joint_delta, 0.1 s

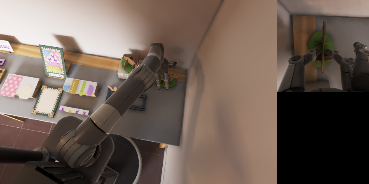R joints 17 82 28 57 135 -68 35, 749 -142 92, -1 -38 -93, -97 -22 10, 14, tips 0 -20 175, 30 103 172, 0 18 178, -30 103 173. Torso joints 956. Base. Camera 114 -244 1308, 33 17 -93, 46 -89 0

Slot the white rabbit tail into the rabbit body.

R501477502524505495509511t500495501i500516489m500506500r500514491
